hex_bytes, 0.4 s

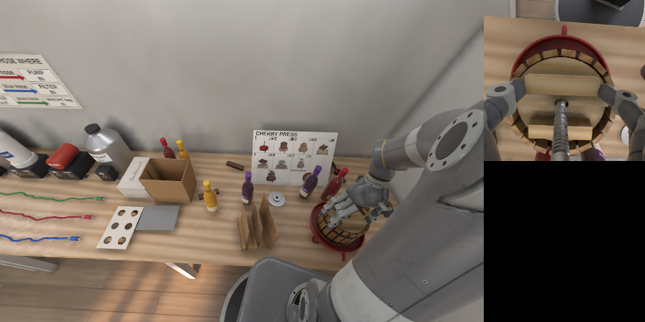R 409 627 258, -2 97 -25, -100 -1 3, 83, tips 0 -57 176, 30 95 176, 0 50 178, -30 97 176. Base. Camera 841, 0 76 65, 100 0 0

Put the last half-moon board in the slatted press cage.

7E07FE8788008008008D5800800800800800800800800800800800800800800800
